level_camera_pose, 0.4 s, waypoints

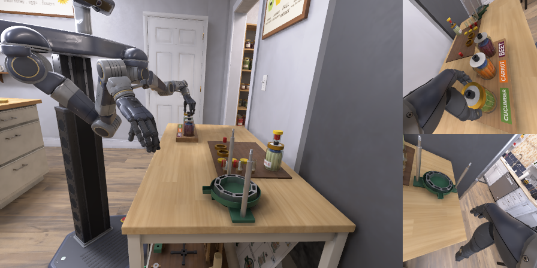R -170 197 552, 0 100 0, 82 0 -57, 96, tips 15 -12 123, 21 106 124, 4 106 125, -13 107 122, -28 104 102. L -89 265 1474, 0 100 0, -62 0 79, 68, tips 17 -5 124, 24 -88 125, 6 -88 125, -10 -43 56, -22 -41 51. Base. Camera 406, 1 28 96, 100 -5 0
R457549388500600500582500443096t500500500i500500500m500500500r500500500l500500500 L478566618500600500438500579068t500500500i500500500m500500500r500500500l500500500 B500500500

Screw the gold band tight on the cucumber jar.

L478566618500600500408500538086t499508500i500491500m500492500r500502506l501502505
